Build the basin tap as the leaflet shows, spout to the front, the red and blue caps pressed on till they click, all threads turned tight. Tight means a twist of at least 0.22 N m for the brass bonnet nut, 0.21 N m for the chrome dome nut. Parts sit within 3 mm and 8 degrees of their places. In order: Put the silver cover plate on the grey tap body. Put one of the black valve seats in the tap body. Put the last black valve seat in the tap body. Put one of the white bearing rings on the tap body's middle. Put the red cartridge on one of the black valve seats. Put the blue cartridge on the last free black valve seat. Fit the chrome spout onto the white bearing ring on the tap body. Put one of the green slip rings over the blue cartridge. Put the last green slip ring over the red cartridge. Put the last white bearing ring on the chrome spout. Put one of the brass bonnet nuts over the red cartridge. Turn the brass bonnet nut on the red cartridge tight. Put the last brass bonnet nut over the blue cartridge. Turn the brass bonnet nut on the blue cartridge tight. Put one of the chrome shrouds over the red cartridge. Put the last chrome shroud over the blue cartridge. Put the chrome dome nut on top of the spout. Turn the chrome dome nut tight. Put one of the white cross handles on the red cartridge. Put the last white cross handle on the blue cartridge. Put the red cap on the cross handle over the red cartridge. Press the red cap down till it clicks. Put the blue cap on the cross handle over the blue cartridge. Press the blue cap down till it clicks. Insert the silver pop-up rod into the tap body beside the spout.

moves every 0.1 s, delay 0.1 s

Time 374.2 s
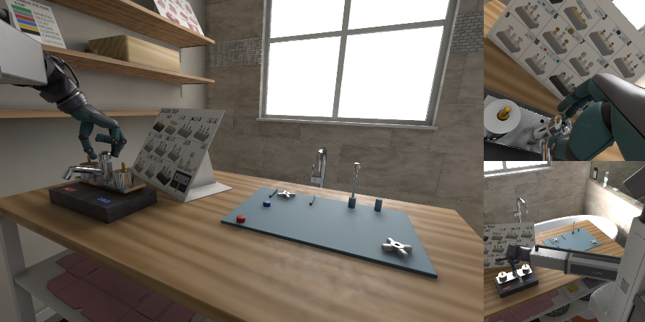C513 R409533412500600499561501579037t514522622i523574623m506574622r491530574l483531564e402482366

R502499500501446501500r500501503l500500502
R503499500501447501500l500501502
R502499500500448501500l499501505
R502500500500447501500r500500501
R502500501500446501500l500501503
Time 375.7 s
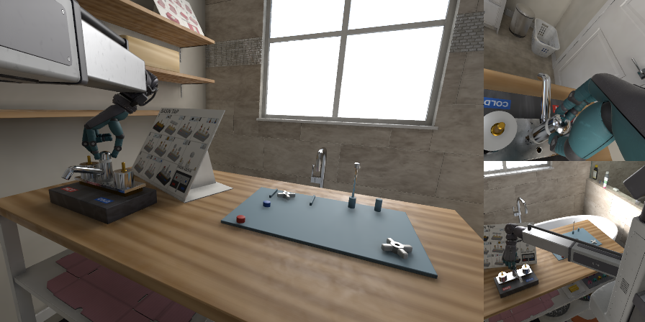C513 R409533412500600500414500449025t515526622i524566623m507566623r492531578l482532570e434482404

R502500499499542500500t503528489i498486496m499487495l501499496
R501499499500552501500t504529488i498485496m499487495r500499496l502499496
R501499499501554501500t506528488i497484495m500486494r500499496l502500496
R501499499501554500500r500499496l501500496
R500499499500554500500t506528488r500499496l501499496
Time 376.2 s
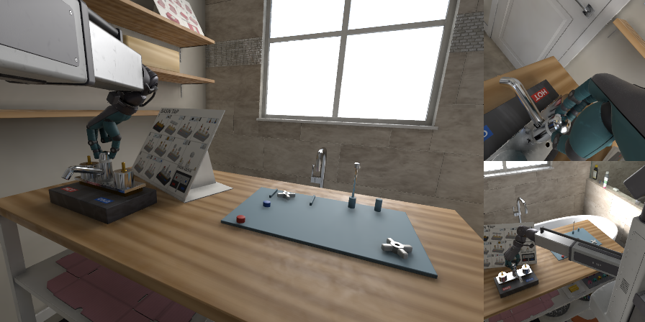C513 R409533412501600499407501537020t514529621i524565623m506564622r492530573l484531563e439482380

R500499499501554501500r500499496l500499496
R500499499501553501500r500499496l500500496
R500499499501553500500m499487495r500499496
R499499499501554500500t506528488i498484496r500499496l500501498
R499499500501554500500
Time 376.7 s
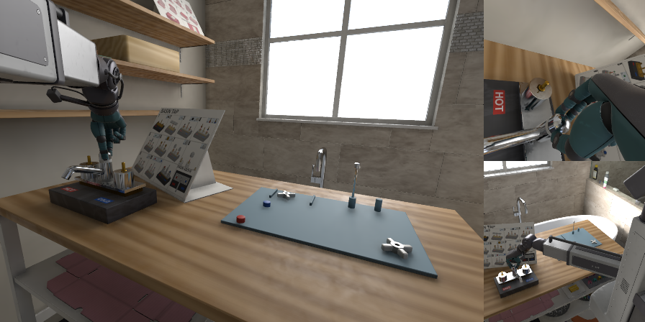C513 R409533412500600498472502596020t514530621i523565623m506564622r492528567l483531558e428482363

R499499500501553500500m499487494r500500497
R499499501501554499500
R500499501500554499500
R500499501500554500500
R500499501500554500500
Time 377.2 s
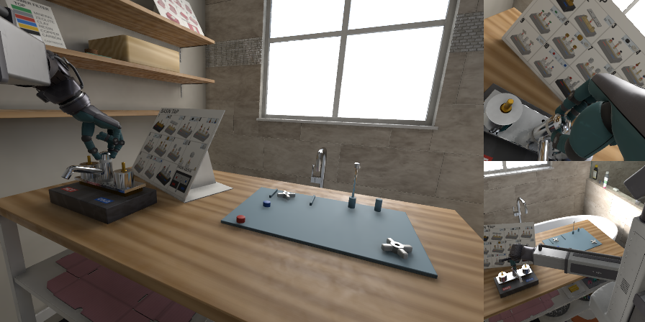C513 R409533411499600499566501575020t514530621i524565623m505564622r492528565l483531557e406482363

R500499502500554499500
R500499502499554499500
R501499502499554500500
R501499501499550500500
R501499501499532499500
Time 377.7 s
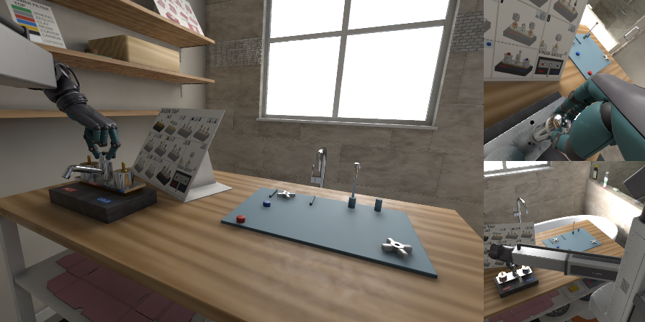C513 R409533411500600500597500477020t514530621i524565623m505564622r492528565l483531557e391482390

hold
hold
Rt507528488r500501498l501500500
Rt505519493i498489497m501492497
Rt502507498i499496499m500497499r500500499l500500501
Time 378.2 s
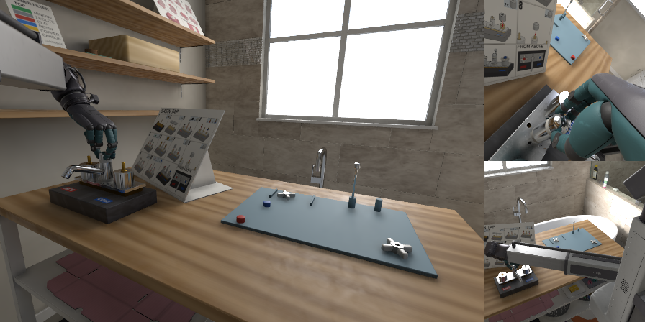C513 R409533411501600500595499468020t514530622i524566623m505564622r492529564l483531557e391482393

R501499501500499500500t499500500i500501500m499500500r500499501l500500501
Rt500499500m499500500
R502499501500495500500m500501500
R502500501500477500500t500499500i500501500
R501500500500458500500t500498500i500503500m500503500
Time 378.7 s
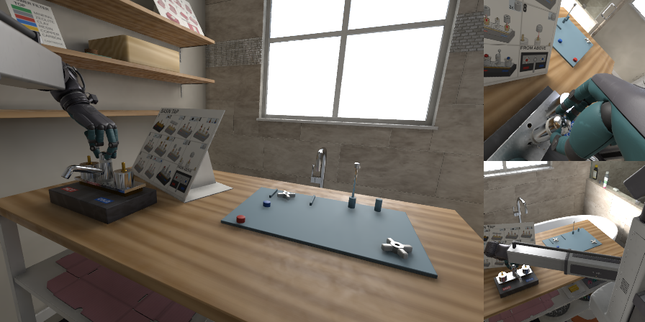C513 R409533412501600500598499483025t514527622i524568623m505567623r492528566l483531557e391482390

R501499499500449500500t501493500i500506500m501507500r500500503l500500503
R500499499500447500500t501495500m501508500r499501506l500500505
R500500500501447501500m501504500l499500509
R501500500501447501500m501500500r499503506l500500505
R502499499501447500500r500502505l500500505
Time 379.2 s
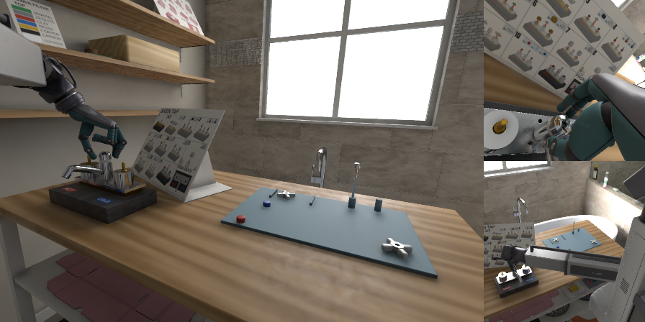C513 R409533412500600499570501572037t515522622i524573623m506574623r492529573l482531565e402482366

R502499499501447500500r500502504l500500504
R501499499500447501500r500501503l500500504
R502499500500448501500t500502500i500497500m500498500l500501504
R502499500501448501500t500505500i500493500m500495500
R502500500501447501500i500493500m500495500
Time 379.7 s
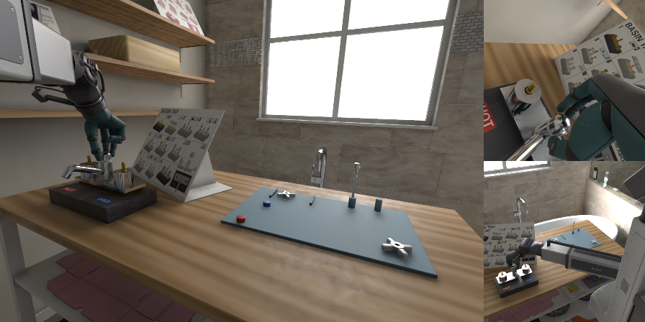C513 R409533411501600498488502599034t515523622i524572623m506572623r492531578l482531570e420482360

R502500501500448502500t500504500i500493500m500495500l500501501
R502500501499448502500t500504500i500493499m500495500
R502500501499447501500t500504500i500498500m500499500
R502499500499450501500t500501500i499498500m500499500
R501499500499470502500t501515495i498491498m500492497r500499498l501500499
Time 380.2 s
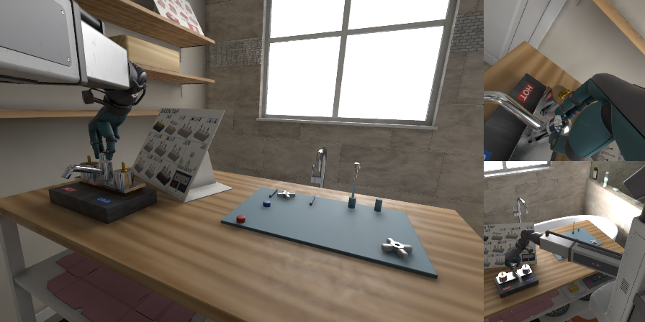C513 R409533411501600499407501537025t516527622i524566623m506567623r492531578l482532571e438482379

R501499501499493502500t502530487i497482495m499484493r500499496l501499496
R501499500500518501500t504540479i497476492m499480490l502499496
R501499500500537500500t503532485i498481495m499485494r500499496l502499496
R501499500500546500500t503528488i497485496m499488495r500499496l502500496
R501499500500548500500t505531485i496484495m499485493r500499496l501499496
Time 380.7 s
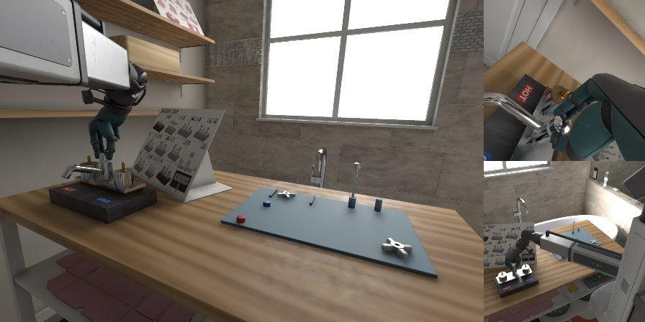C513 R409533411500600499427501569020t514529622i525562623m506565623r492530573l483531565e435482370

R502499501501547500500t506535482i496482494m499483492r500499496l501499496
R502499501501546500500t507537480i496479493m499480491r500499496l501499496
R501499501501547500500r500499496
R501499501500547500500r500499496
R502499501500548500500r500499496l500501499
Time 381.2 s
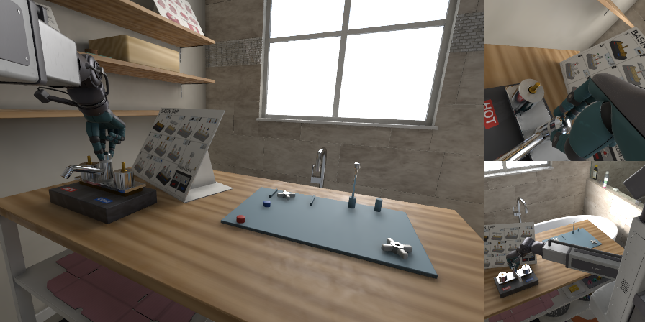C513 R408534411500600499507501600019t515530621i526562623m506566623r492528568l484530559e418482359

R502499501500547500500
R502499500500547500500
R502499500500545499500m499479490r500500497l500501499
R502498500500528499500
R502498500500510500500
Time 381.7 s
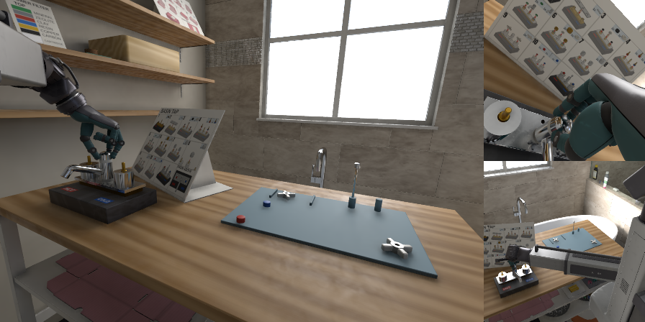C513 R408533412500600500573500568018t514531621i526561623m503566623r492528565l483531557e402482365

hold
hold
R502499499i493479493r500501498
R502499499500504500500
R503499499500518501500i494477491
R503500498500532501500
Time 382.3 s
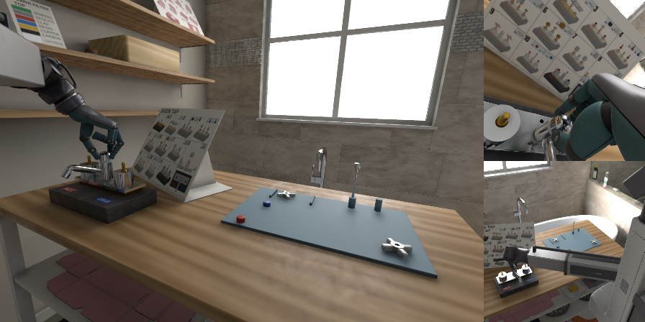C513 R408534412501600500580499560018t514531621i522564623m501563622r492528564l483531556e398482369

R502500498499539500500
R501499499499538500500m504484492
R500499501500524500500t505536481i505473492m504487494
R500499501500509500500
hold
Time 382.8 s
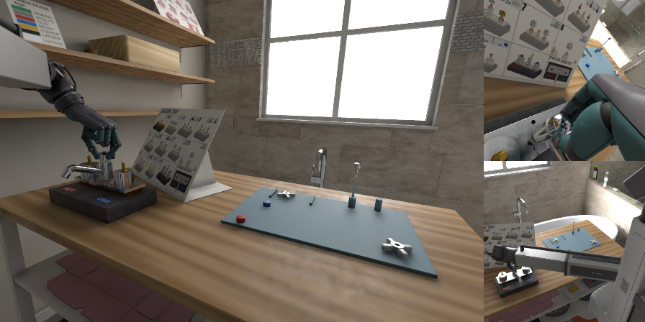C513 R409533411501600500599499510019t512530621i519566623m504561621r493529564l483531556e392483381

hold
R500500503t505528487i495481494m499490495
R500500504500498501500t502510497i498494499m499496499r500500499
R500500504500497501500t500499500i500501500m500501500r500499500
R500500503500494501500r499500500
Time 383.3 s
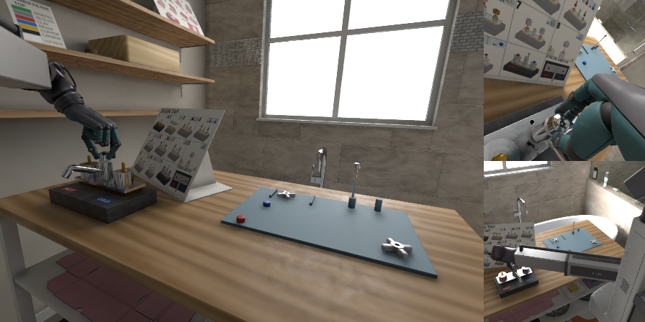C513 R409533411502600500600498509020t512529621i525566623m506563622r493528564l483531556e391483382

R501500503500477501500t501500500i501500500r500501500
R501500502500458501500t501500500i500501500m500499500
R500500500500450501500t501498499i500503500m500500499r500500499
R500500500500448501500t501495499i499506500m500505499r500500503l500499504
R501499500500448501500t502492499i499508499m500510499r499500503l499500505
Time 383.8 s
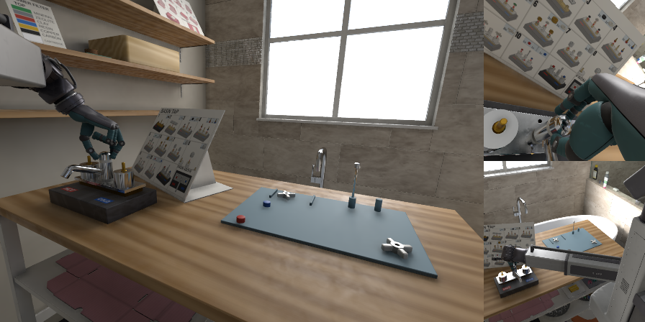C513 R409534412501600499570500572029t513525621i525569624m506568622r493529565l483531557e402483366

R502499500500448501500t502495501i499505499m500510500r499502509l500499508
R502499499501448501500t501498501m500504500l500501508
R502499500501453501500m500499501r500501504l500501504
R502499501501472501500t500501500r500501503l500501502
Rr500501503l500501502
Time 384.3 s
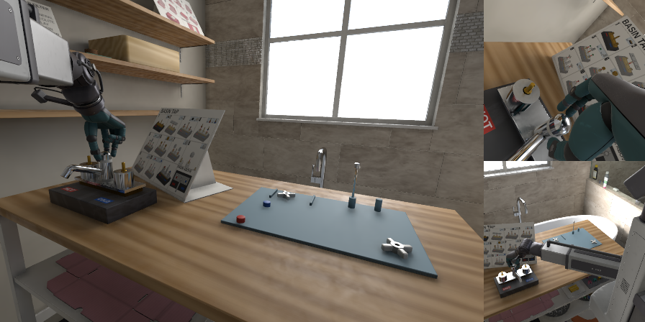C513 R409533412501600499497501600040t515520622i524574623m507575623r492530574l482531566e419482360

R501500500
Rr499500502l500501504
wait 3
R501500499t500501500i499499500m500498499
Rt500504500i499496500m500494499
Ri500496500m500495500
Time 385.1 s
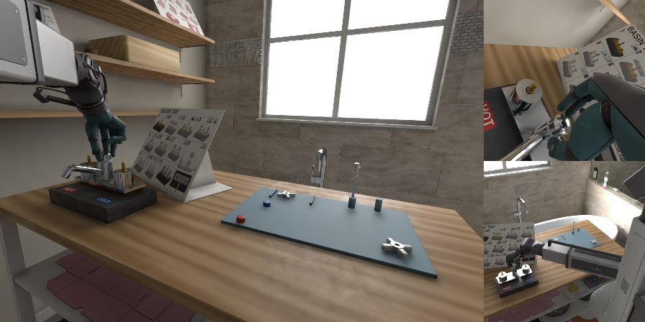C513 R409534411500600500494501600038t515521622i524574623m506573623r491531578l482532570e421482359

R502499500t500504500i500497500m500496500
Rt500503500i500497500m500496500
Rt500503500i500497500m500496500
Rt500503500i500496500m500501500
Rt500504500m500501500
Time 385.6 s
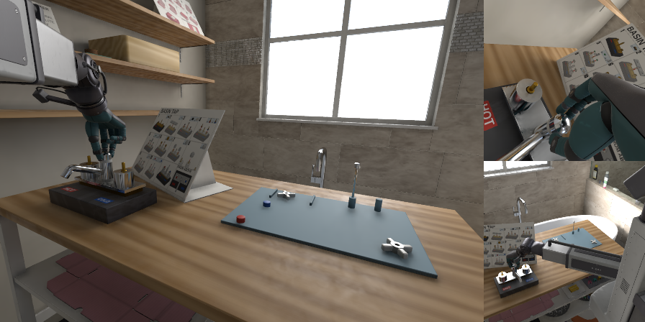C513 R409533411500600500494500600026t515527622i524567623m507569623r491531578l482532570e421482359

R501500500t500504500i500499500
Rt501500500m500499500
Rt502514495i499492498m499492497r500500497l501500499
Rt504529488i498483496m499484494r501499496l501499496
Rt505537480i497478493m499480491r501499496
Rt505533483i497481494m500483493r500499496l502499496
R501499500500501500500t504526489i498485496m500487495r500499496l502500496
R501499500500508500500r500499496l501500496
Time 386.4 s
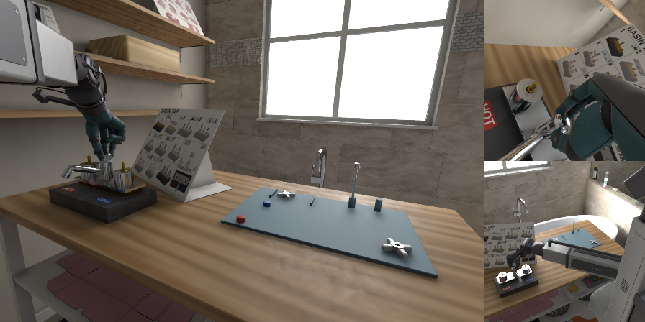C513 R409533411500600500494500600021t514530621i524566623m507566622r492530573l484531564e421482359

R500499501500515501500r500499496l501499496
R499499501500518501500t505528487i497484495m499485494r500499496l500499496
R500499501500517500500t508532485i497482495m499483493r500499496l500500497
R500499501500511500500t510536481i497481494m499480491r500499496
Rt511537480i497481494m499479491r500500496l500501499
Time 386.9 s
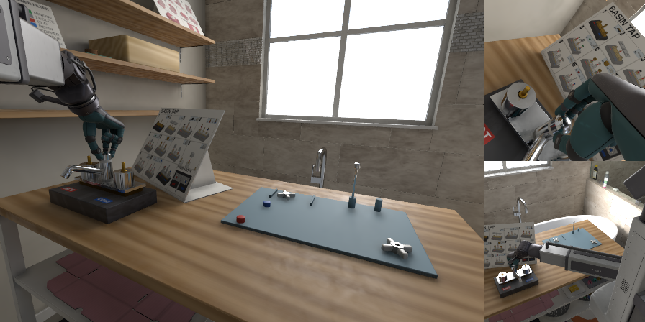C513 R408533411500600500521500598019t514531621i524563622m507567623r492528567l483531558e414482359

R502499500t507534483i497484495m498481492r500500496l500501499
Rt506526489i497489497m498485494l500500499
Rt506531484i497485495m498482492r500500497
R502500500500505500500t507535482i497483494m499480491
R502500500500510500500t507536480i497482493m499479490
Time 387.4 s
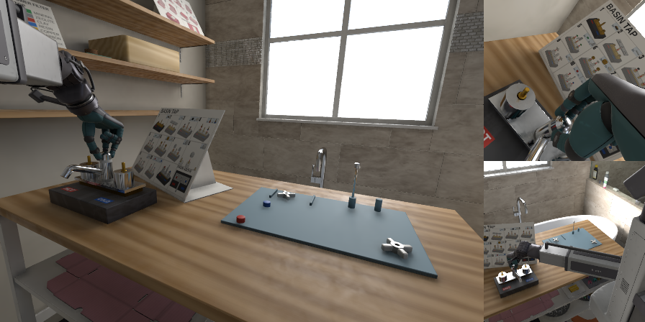C513 R408533411500600500522500597019t514531621i524563622m506567623r492528564l483531556e414482359

R502499500499511500500i497482494l501500501
R503499500499511500500i497483494r500501499
R503499500500508500500
hold
hold
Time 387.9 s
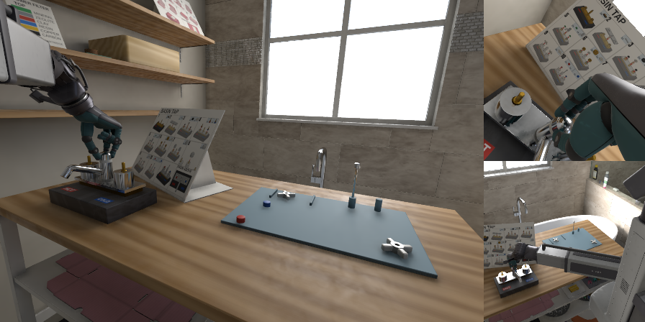C513 R408533412500600500538500593018t512532621i524562622m506568623r492529564l483531556e410482360

R503499500499503500500t510537479i497483494m499477489
R503499500499506500500m499476489
R503499500500508500500t511538478
R503499500500508500500
Ri497483494m495476488
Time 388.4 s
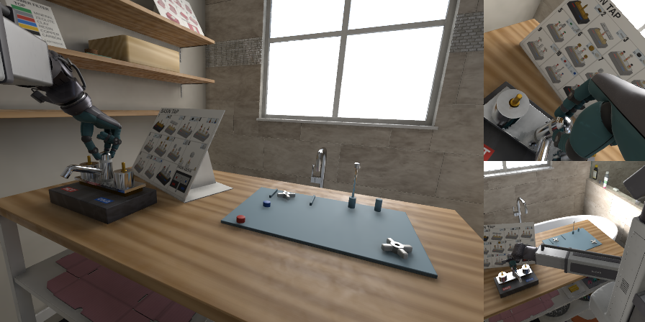C513 R408533412500600500546500589018t512531621i524562622m510568623r492529564l483531556e408482361

hold
hold
hold
R503499500500502500500t512541474i496481493m501474487
R503499500500504500500t512542473
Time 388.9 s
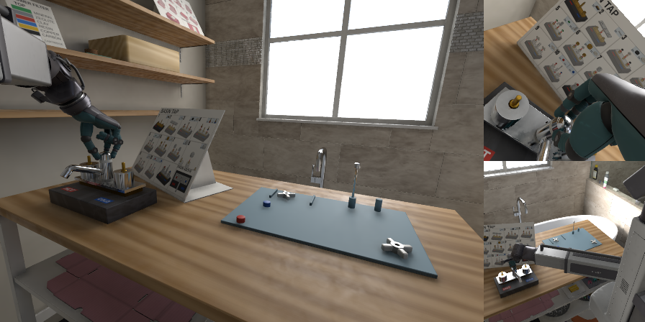C513 R408533412500600500547500589018t513532621i524561622m504568623r492529564l483531556e407482361

R503499500500506500500i496480492m500473486
R503499500499506500500
R503499500499505500500
hold
hold
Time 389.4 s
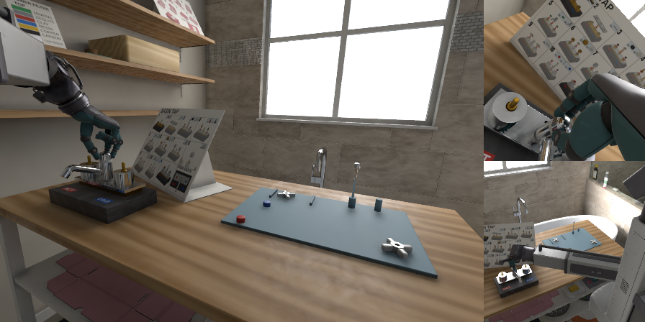C513 R408533412500600499553500585018t514532621i525561622m507568623r492529564l483531556e406482363

R503499500500508501500
R503499500500514501500
R503499500500517500500
R503499500500516500500
R503499499499511500500
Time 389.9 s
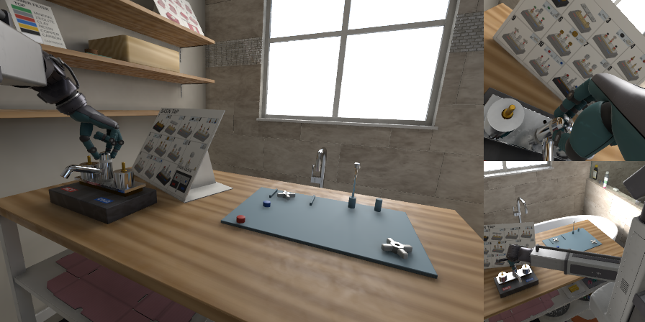C513 R408533412500600500567500574018t512532621i525560622m507568623r492529564l483531556e403482365

Rt514542472m498471485
hold
R504499499
Rt512533483i496486495m499477490
R504499498500501500500t504513496i499495499m500492498r500500499
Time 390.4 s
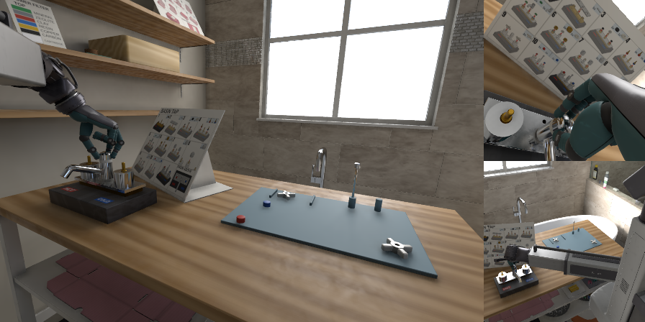C513 R408533412500600499571501570018t513532621i525560622m505569623r492529564l483531556e401482366

R504500498501500500500t499500500i501500500m501500500r500500501l499500500
R504500498t499500500i500500499m501501500r499500500l500500499
R504500499500500500500t499500499i499500499m501501499r500500499l501500500
R503500499499499500500t499500499l501500500
R503500499499495500500t499498499i499500500m501503500
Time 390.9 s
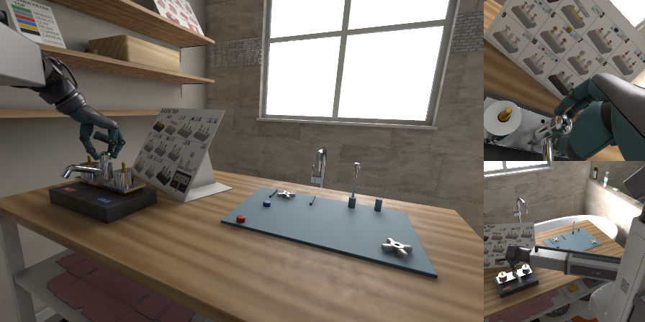C513 R408533412500600500570500571024t512529621i526565622m506571623r492529564l483531556e402482365

R503499499500477500500t501493500i499506501m500506500r500500503l500500504
R502496499500461500500t502489500i499511501m500507500l500500505
R502485499500470500500t502493501i498512501m500503500r499501509l499500509
R502477501t502498501i499506500l499500506
R501483501500498501500i499500500m500498500r499501504l500501508
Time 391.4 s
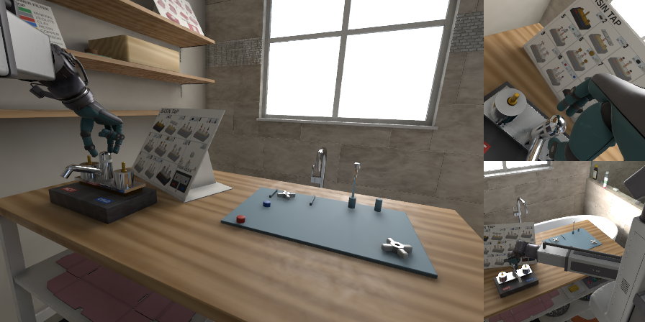C513 R409528411501600499536500593042t514520622i524577623m506577623r492529573l482531564e411478360

Ri500497500m500497500r499502505l500502507
Rr500501503l500501502
Rr500501502l500501502
Rl500501502
Rt500497501i499505500m500497499
Rt500488502i497514500m499487495
Rt500478501i496523497m499475484
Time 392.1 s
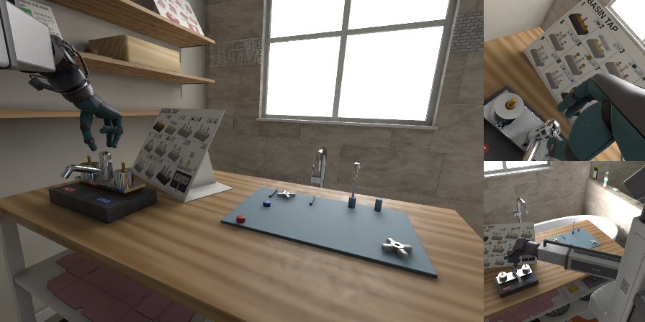C513 R409526411500600499536500593041t515519623i523577623m506572622r491532578l482532570e411477360

Rt500475499i495523495m500468469
Rt500481498i495515496m501477471
Rm501490486
Ri498502499m501497493
hold
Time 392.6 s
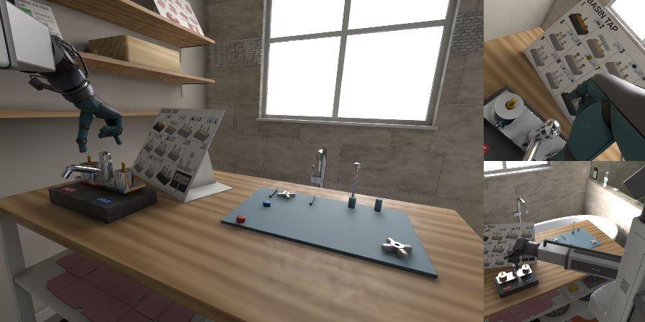C513 R409526411500600499536501593064t515491622i516603619m506537590r491532578l482533570e411477360

R504498501t500502500i499499500
R520487502500501500500t500506500i499495501
R536475504500502500500t500509500i500493502
R544470505500503500500t500510500i500491503
R544470505500503500500t500509499i500491501
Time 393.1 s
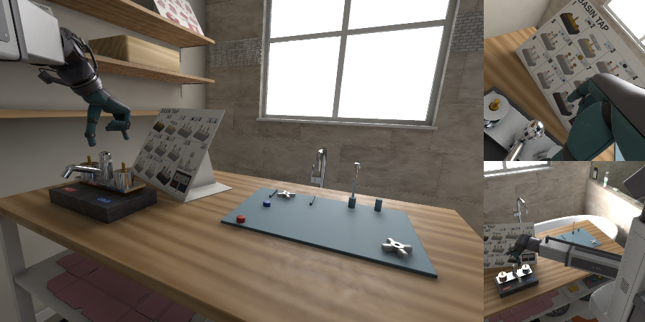C513 R416521412500600499537501593057t515496622i515599620m506536587r491532578l482533570e417472361

R544470505500503500500t500510493i500490494
R544470505500503500500t500511487i500489488
R545472505500503500500t500509487i501490485
R547476505500504500500t501509491i501490490
R550481505500504500500t501509494i501490495
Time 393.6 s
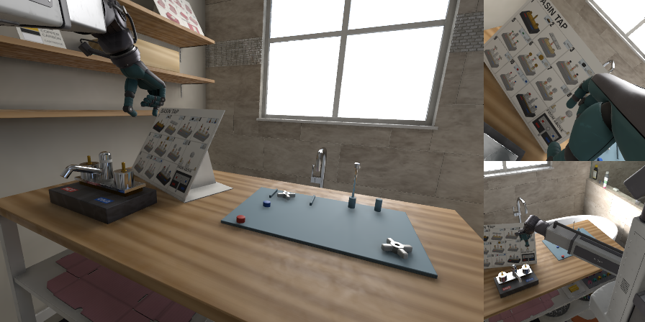C513 R443503414499600499543501590029t515514609i516580608m506536587r491532578l482533570e440456363

R551488505500503499500t501505497i501497498
R552494505500503499500t501504498i501498499
R553498506500503500500t500502500i500497499
R554500506500503500500t501511498i502487496m500499497r500499497l501499499
R554501505501503499500t500502499i500498500m500500499r500499500l500500501
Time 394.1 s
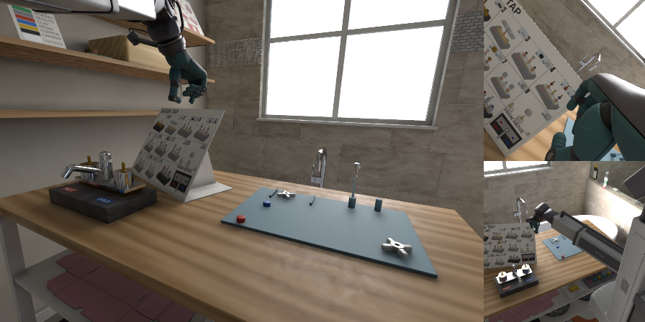C513 R470499417499600499548501588017t517522605i517572605m506536587r491532578l482533570e462453366

R553501505501503499500t501507497i501494498m500500499r500499499l501500500
R552504505500503500500t500497500i499505502m500501501r500500501l500501502
R550512505500503500500
R547520505500504500500l500500501
R541529504500504499500
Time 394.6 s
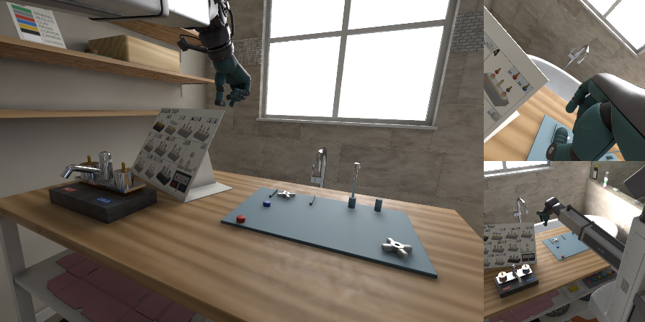C513 R498503419499600500553501585013t517525604i517570605m507536586r491531578l482533570e484458369

R536537503500503499500
R533541503500503500500
R531542503500503500500
R530543502501503499500
R530543502501503499500
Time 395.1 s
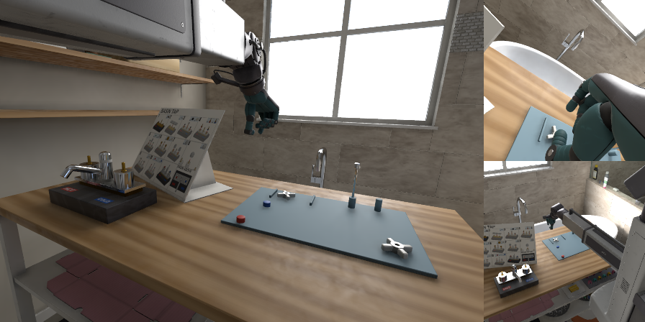C513 R517524420499600499558501582014t517525604i517571605m507537586r491531578l482532570e498476372

R530542502500503500500
R530542503500503500500
R530543503500503500500
R529542502500503500500
R524540502500503500500
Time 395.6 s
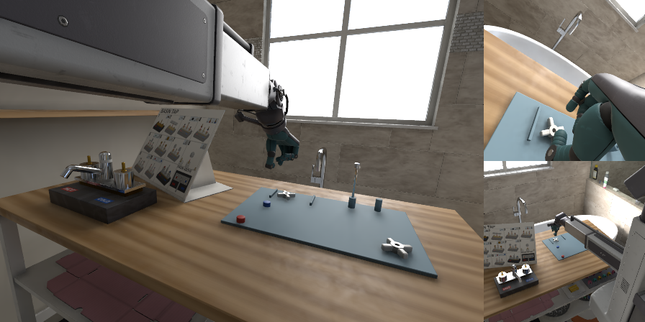C513 R531545421499600500562501579014t517525604i517571605m507537586r491531578l482532570e508492374

R517535501
R508521500
R503506500
hold
hold
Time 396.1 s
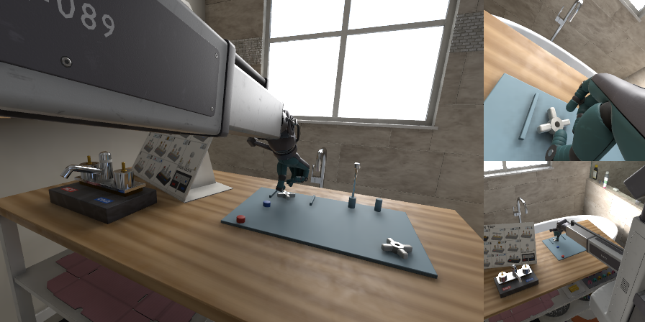C513 R539560422499600500564501577014t517525604i517571605m507537586r491531578l482532570e514505376

hold
hold
R500500500
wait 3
R500508499500502500500
R501515498500503500500
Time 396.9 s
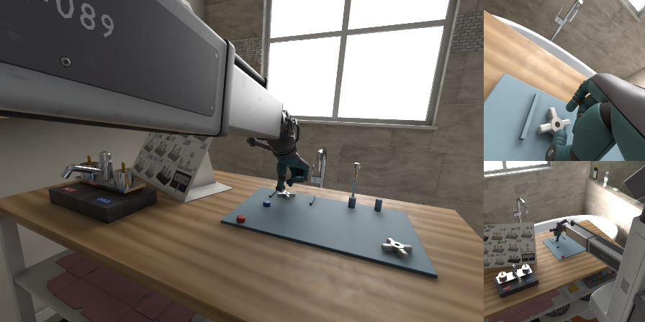C513 R538561422499600499565501576014t517525604i517571605m507537586r491531578l482532570e514506376

R501514499
R501509500501501500500
R500506499
R500505499
R501503500
